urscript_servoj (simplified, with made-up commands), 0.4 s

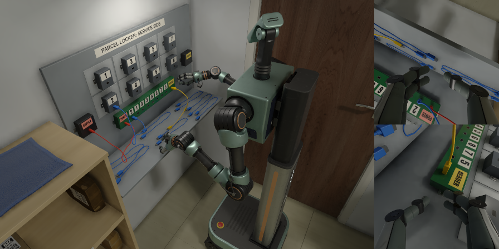R joints 16 27 93 81 -45 -78, 668 -251 995, 78 59 -18, -15 47 87, 27, tips 0 -22 145, 12 22 147, -12 21 146. L joints -20 6 136 14 -64 -68, 468 205 892, 78 -19 -60, -10 91 -41, 26, tips 0 22 145, 12 -22 147, -12 -21 146. Torso joints 681. Base. Camera -266 965 1849, 47 -63 -62, -83 -56 -5
right: servoj([0.2721, 0.4751, 1.6287, 1.4092, -0.7938, -1.3681])
right: rq_move(201)
right: set_thumb([0.000, -0.022, 0.145])
right: set_index([0.012, 0.022, 0.147])
right: set_middle([-0.012, 0.021, 0.146])
left: servoj([-0.3461, 0.1007, 2.3818, 0.2450, -1.1159, -1.1925])
left: rq_move(201)
left: set_thumb([0.000, 0.022, 0.145])
left: set_index([0.012, -0.022, 0.147])
left: set_middle([-0.012, -0.021, 0.146])
set_torso([0.681])
set_base([0.000, 0.000, 0.0000])

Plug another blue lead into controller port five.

right: servoj([0.3377, 0.4259, 1.4193, 1.4295, -0.9723, -1.7840])
right: set_thumb([0.000, -0.022, 0.146])
left: servoj([-0.3460, 0.1025, 2.3814, 0.2462, -1.1150, -1.1911])
left: set_index([0.012, -0.022, 0.146])
